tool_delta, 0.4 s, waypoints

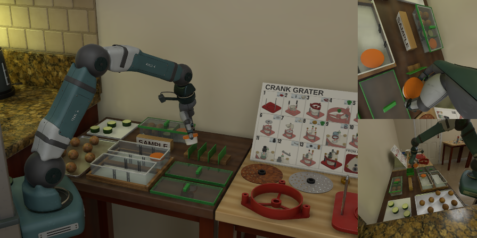R 40 682 1515, 22 86 -46, 3 46 89, 31, tips 15 14 124, 16 74 125, 6 45 63. Base. Camera 797, 0 38 93, 100 1 0

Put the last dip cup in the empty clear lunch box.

R582453505505476444485t501508499i501492499m500500500 B500500500
